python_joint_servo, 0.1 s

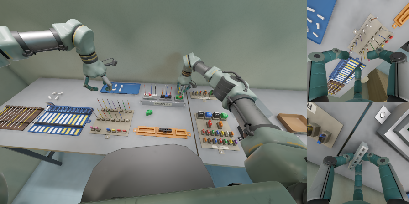R joints 79 23 -79 42 -135 103 81, 668 -267 31, 3 0 -100, 7 100 0, 19, tips 0 -20 147, 14 9 146, -14 9 146. L joints 112 35 -109 89 -104 102 -106, 543 211 204, 0 0 -100, -57 -82 0, 45, tips 0 31 133, 26 -15 133, -26 -15 133. Torso joints 308. Base. Camera 106 -7 561, 66 -6 -75, -9 -100 0
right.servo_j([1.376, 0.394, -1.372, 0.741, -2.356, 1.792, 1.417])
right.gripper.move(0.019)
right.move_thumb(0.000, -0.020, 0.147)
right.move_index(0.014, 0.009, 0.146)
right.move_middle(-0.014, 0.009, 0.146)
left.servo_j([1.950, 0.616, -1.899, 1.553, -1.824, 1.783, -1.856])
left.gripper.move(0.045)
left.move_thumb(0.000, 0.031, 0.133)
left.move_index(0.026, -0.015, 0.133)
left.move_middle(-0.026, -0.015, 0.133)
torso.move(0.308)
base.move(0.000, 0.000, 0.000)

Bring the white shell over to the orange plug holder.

right.servo_j([1.382, 0.396, -1.374, 0.746, -2.356, 1.799, 1.416])
right.gripper.move(0.004)
right.move_thumb(0.000, -0.005, 0.140)
right.move_index(-0.002, -0.001, 0.137)
right.move_middle(0.003, -0.002, 0.137)
left.move_thumb(0.000, 0.030, 0.133)
left.move_middle(-0.027, -0.015, 0.133)
